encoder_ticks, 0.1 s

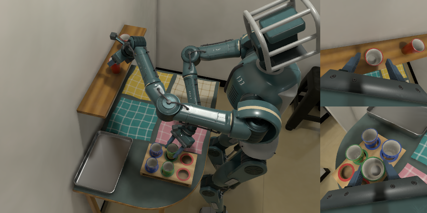R joints 76 -7 -121 98 25 -53 87, 340 181 850, 41 49 -77, 77 -63 1, 55. L joints 93 6 -76 61 65 -69 32, 668 -37 1167, 59 -27 -76, -41 -91 1, 73. Torso joints 458. Base. Camera 239 876 2064, 14 -61 -78, -97 -26 2
2909,1967,668,3160,2327,1440,3041,55,3108,2119,1182,2739,2793,1263,2411,73,458,0,0,2048

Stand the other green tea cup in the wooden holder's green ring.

2891,1964,658,3140,2309,1450,3045,51,3095,2107,1171,2713,2788,1287,2403,73,460,0,0,2048
